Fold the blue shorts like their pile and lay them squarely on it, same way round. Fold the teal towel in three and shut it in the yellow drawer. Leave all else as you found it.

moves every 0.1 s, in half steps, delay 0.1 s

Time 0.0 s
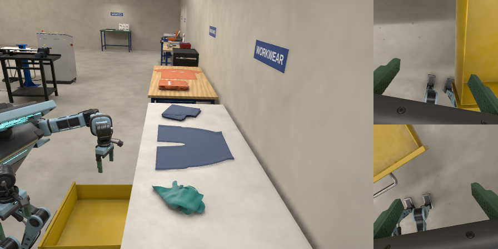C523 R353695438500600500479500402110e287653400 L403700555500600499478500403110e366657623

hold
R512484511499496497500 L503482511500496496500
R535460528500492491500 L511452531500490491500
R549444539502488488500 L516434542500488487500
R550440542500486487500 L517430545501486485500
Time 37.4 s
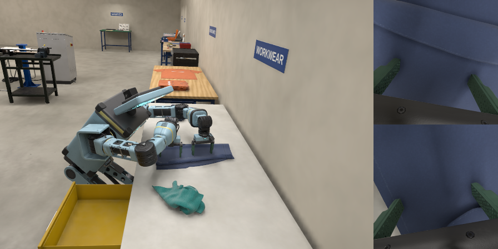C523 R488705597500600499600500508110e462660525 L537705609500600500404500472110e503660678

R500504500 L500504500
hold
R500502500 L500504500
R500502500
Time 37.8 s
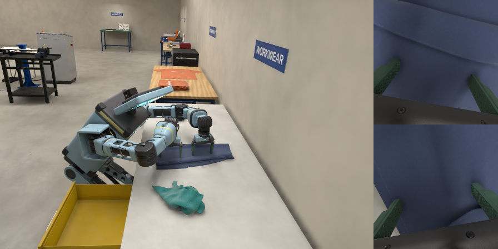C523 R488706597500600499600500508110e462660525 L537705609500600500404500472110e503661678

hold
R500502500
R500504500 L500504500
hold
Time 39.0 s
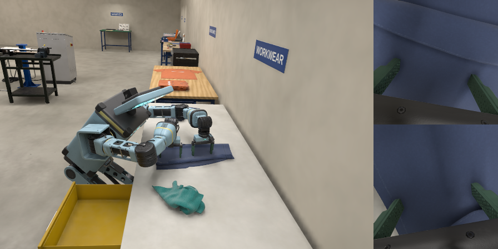C523 R487706597500600499600500508110e462661525 L537705609500600500404500472110e503661678

R503494477 L503494477498498499500
R502498465 L505496469494500499500
R503500461 L506498467490500497500
R503500461 L505500464491500495500
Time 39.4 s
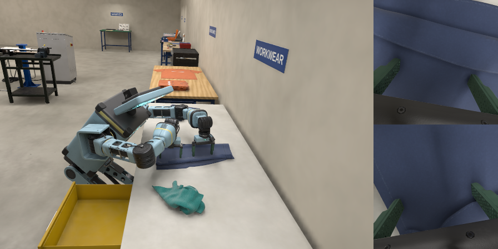C523 R488706593499600500600501508110e460661521 L538704605501600498404500472110e502661674

R503500461 L506500467493500496500
R503500461 L507500465490500497500
R504500462 L506500467490500497500
R504500462 L506498467490500497500
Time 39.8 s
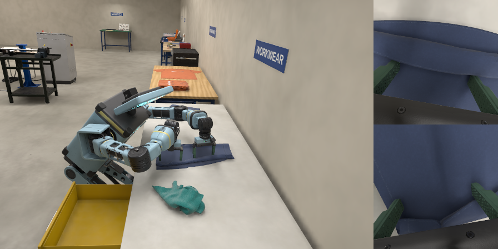C523 R489706584500600500600500508110e455662515 L539704597503600491404500472110e501661670

R503500461 L507498465490500497500
R502498462e478498477 L507498465490500497500
R503498463e476496476 L506498467488500496500
R503498463 L507498470487500495500
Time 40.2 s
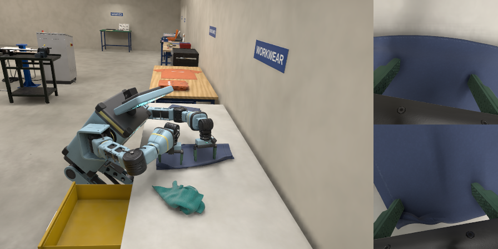C523 R489706576499600500600501508110e450663510 L540704590505599484404500472110e500662665

R502500462 L505498469485500494500
R502500462 L506500467485500494500
R504498462 L505498469484500496500
R504498462 L505498469484500496500
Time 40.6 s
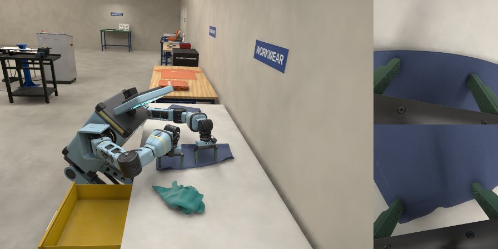C523 R490705567500600500600500508110e445663505 L541704583508596474404501471110e500664664

R502500462 L508498468485500494500
R502500462 L506498467485500494500e500502496
R503498463 L505498469486500497500
R503498463 L505496469484500496500
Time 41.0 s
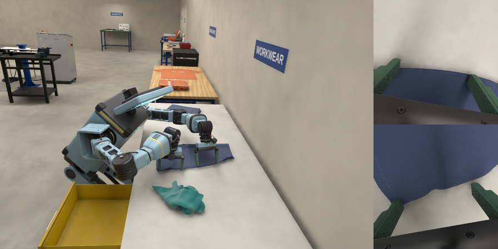C523 R490705559499600500600501508110e441664501 L543703576512592463404501471110e500665663

R503498463 L506496467485500494500
R502500462e478494486 L507496470485500494500
R502500462 L505496469485500494500
R502498465 L506498471487500495500
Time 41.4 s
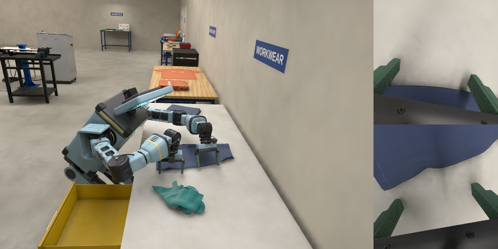C523 R491705551499600500600501508110e436664498 L544702569515587453404500471110e499667662

R502500479 L503500481492500498500
hold
hold
hold
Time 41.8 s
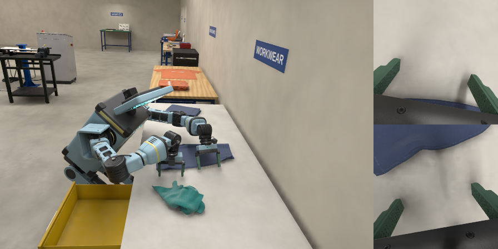C523 R492705546499600500600500508110e434664497 L544702565516583447404500471110e499668661

hold
R501470498 L495474509
R505440496501500498500 L489446517502502501500
R505426496e502464505 L486434522504502502500
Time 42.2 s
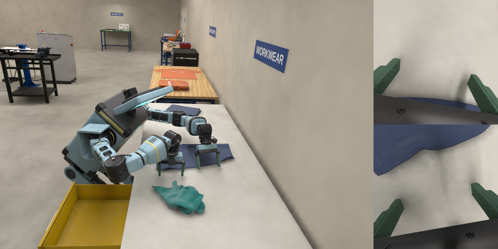C523 R492702546499600500600501508110e434664497 L544700565516583447404500471110e499667662

R504432497500500500497e503452508 L484440526505502503497
R507446504 L483452545510504503500
R509460509500500500496 L480462568514506503496
R511470513 L480472580519506503500e510472555
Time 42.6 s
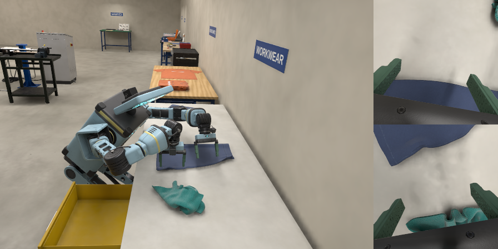C523 R493688546500600500600500508107e435655499 L541687572514586451404500473107e500660666

R510468515500500500497e512478515 L479470579520508504497e504468548
R509468514 L477470578520508504500e503474547
R509466514500500500497 L476466580518508505497e503472542
R510468515 L478470581520508506500
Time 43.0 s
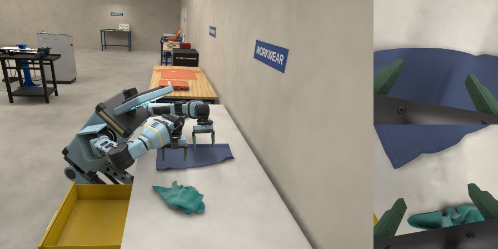C523 R495681548500600500600500507100e438651502 L536680589510592462402502479100e502654678

R510466515501500498497 L479468579520508504497
R509472514 L479474579520508504500
R511466513500500500497 L479468579518508505497
R510466515 L480468582518508505500
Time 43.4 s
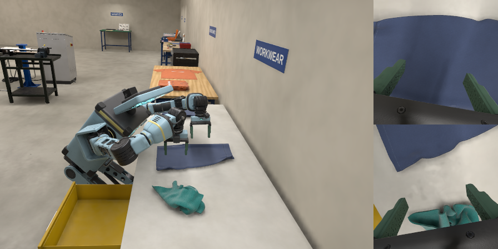C523 R497674551500600501600499508094e441647506 L531674607505597476401502485094e502649687

R510468515500500500497 L479470579520508504497e490476540
R510468515 L479468579520508504500e486464540
R509470514 L480470573519508503500e482458538
R504480509 L489480546
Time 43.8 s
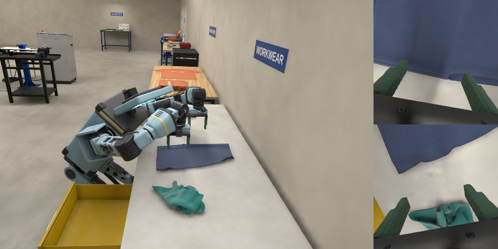C523 R500667555500600501600500508088e445644510 L527667625502599489400501491088e500644696

L496494516504500502500
L500500500
hold
R504504502500500500495 L498504499500500500495
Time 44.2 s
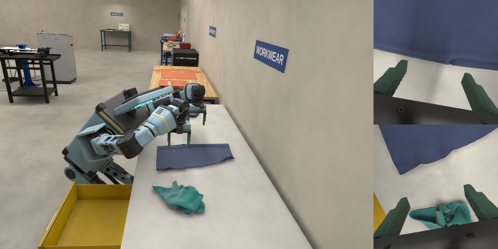C523 R501664556500600501600500508088e445642512 L525665631501600494400500492088e498641700

R516522517 L492524498502500501500
R530544534500500500495e523512517 L486544497504500500494
R534556543e530510525 L483554498
R534556543498500499495 L483554498502500501495
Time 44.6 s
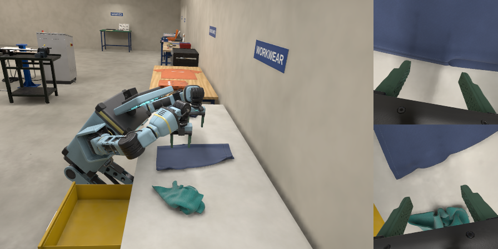C523 R504669559500600501600500508079e448644514 L524669630500600496400500492078e499643700

R534556543 L483556498502500501500
R536554544500500500495 L481554497503500499495
R536554544 L481554497504500500500
R534554543500500500495 L481554497504500502496e505520503
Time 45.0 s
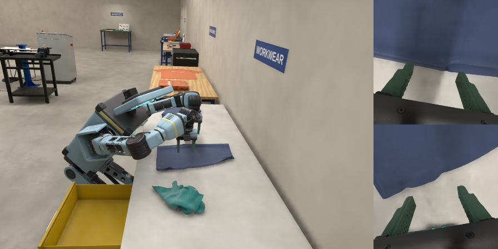C523 R511681569500600500600500508069e455648520 L520681630501600498400500492068e501649703

R535556541 L481554497e506518505
R531556539 L483552498502500501500e503522506
R519552524 L489550499e504524505
R508548506 L498546499e504518502
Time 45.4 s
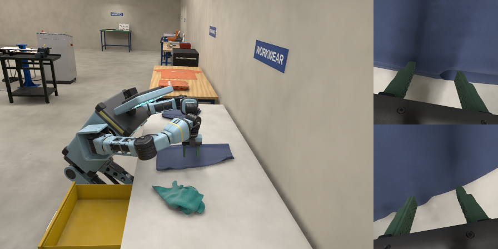C523 R518694578500600500600500508064e462653527 L516693629500600500400500492064e502653704

R501548498 L500544500
R500546500 L500542500
R500528500 L500526500
hold
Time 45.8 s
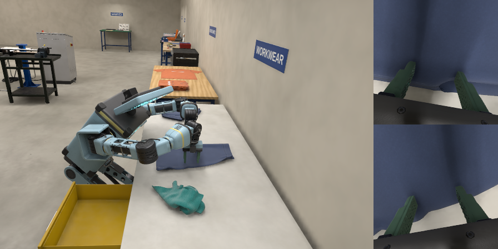C523 R519704579500600500600500508064e463659527 L515703629500600500400500492064e502658705

hold
hold
R500502500
R500504500 L500504500
R500506500 L500506500
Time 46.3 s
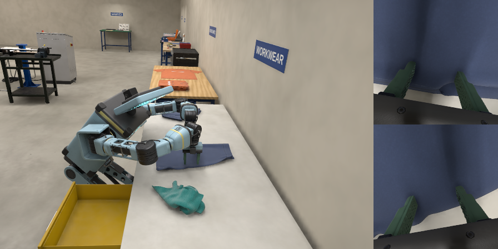C523 R519705579500600500600500508064e463659527 L515704629500600500400500492064e502658705

R500508500 L500508500
R500510500 L500510500
R500510500 L500510500
R500508500 L500510500
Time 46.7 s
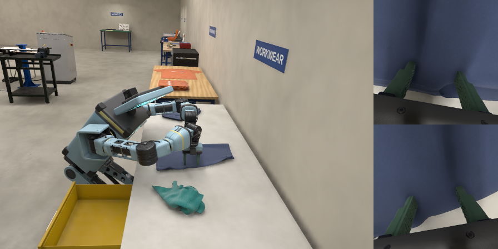C523 R519707579500600500600500508064e463660526 L515706629500600500400500492064e503659705

R500508500
hold
R500510500
R500508500499500502490 L500508500502502501490
R500508500499500502490 L500510500502502501490
L500510500500500500490
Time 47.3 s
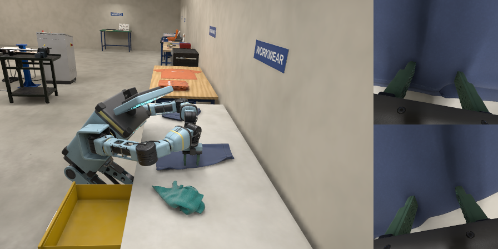C523 R519707579500600500600500508055e463661527 L515706629500600500400500493063e503659705

R501508498500500500504 L500508500500500500503
R501508498500500500496 L502508501502500501496
hold
hold
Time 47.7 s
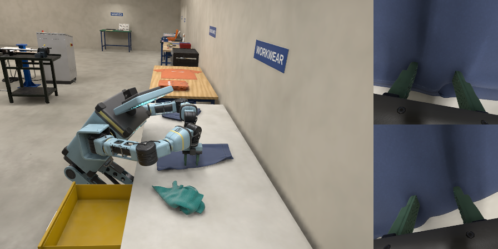C523 R519707579500600500600500508051e463661527 L515706629500600500400500493055e503659705

R503510499 L500510500
R503510499500500500492 L500510500500500500492
hold
R501508498
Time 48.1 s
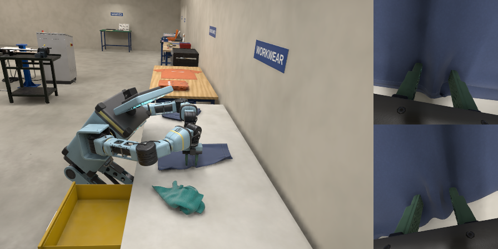C523 R519707579500600500600500508043e463661527 L515706629500600500400500493042e503659705

L502508501
R501508498500500500494 L502508501501500503493
hold
R502510501498500499492 L500510500500500500494
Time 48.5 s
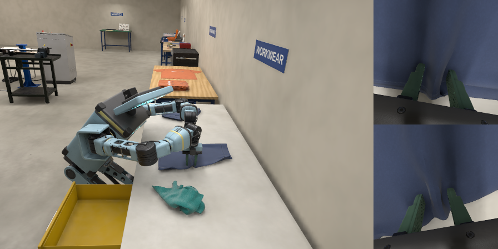C523 R519707579500600500600500508037e463661526 L515706629500600500400500493036e503659705

hold
R501508498500500500494 L502510501502500501492
hold
R503510499499500502492 L502510501502500501494
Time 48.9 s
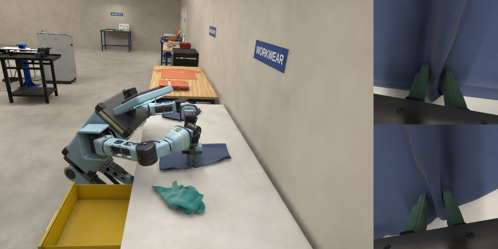C523 R519707579501600500600499508025e463661526 L515705629500600500400500493023e503659705

hold
R500508500500500500493 L500510500500500500492
hold
R500510500500500500494 L502510501502500501495
